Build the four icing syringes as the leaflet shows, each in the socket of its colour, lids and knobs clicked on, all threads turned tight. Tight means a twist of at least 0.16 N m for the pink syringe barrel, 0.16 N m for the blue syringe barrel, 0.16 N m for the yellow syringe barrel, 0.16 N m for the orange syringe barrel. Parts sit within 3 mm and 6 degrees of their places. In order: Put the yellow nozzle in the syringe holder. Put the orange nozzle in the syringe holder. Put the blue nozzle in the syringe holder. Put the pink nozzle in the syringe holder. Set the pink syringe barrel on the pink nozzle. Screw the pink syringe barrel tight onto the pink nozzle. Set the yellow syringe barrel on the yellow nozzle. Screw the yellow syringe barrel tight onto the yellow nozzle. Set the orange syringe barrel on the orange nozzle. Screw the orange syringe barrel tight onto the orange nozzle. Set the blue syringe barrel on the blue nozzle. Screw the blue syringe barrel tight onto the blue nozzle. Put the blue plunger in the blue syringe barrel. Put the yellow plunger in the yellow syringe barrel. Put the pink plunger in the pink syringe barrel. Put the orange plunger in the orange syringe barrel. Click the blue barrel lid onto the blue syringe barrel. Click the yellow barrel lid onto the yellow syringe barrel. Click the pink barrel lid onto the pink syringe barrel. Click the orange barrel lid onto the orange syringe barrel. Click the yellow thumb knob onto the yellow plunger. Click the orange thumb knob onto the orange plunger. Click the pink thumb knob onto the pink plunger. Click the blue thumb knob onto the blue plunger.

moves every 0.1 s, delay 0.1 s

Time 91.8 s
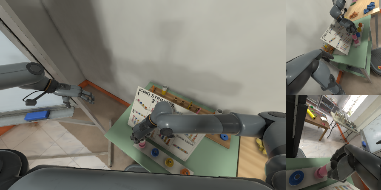C553 R499650288503600498401503486028t516524624i525568625m506568624r486543556e606587273 L418619325501600500404501471096t517512622i529394623m506393625r487460566e376529246

R500500500501552501500
R499500500501552500500
R499500500502553500500
R499500500502553499500
R500500500501552499500
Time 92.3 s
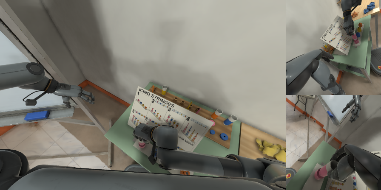C553 R498650288502600498433503574028t516524624i525568625m506568624r486543556e599611242 L418619325501600500404501471096t517512622i529394623m506393625r487460566e376529247

R500500500501552499500t504521494e450535462
R500500500501553499500
R500500500501553499500
R499500500501552498500
R499500500501544498500e438509475
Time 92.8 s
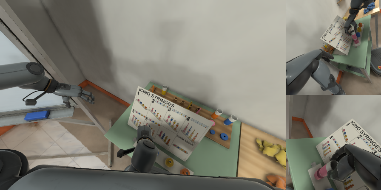C553 R498649288501600499524501597028t517524624i525568625m506568624r486543556e569625224 L418619325501600500404501471096t517512622i529394623m506393625r487460566e376529247

R500499499501533499500t502517495i499489497m500492497
R500499499500519499500t501507499i500495499m500497499
R500500500500507499500t500499500i500501500m500501500
hold
Rt500499500i500502500m500502500
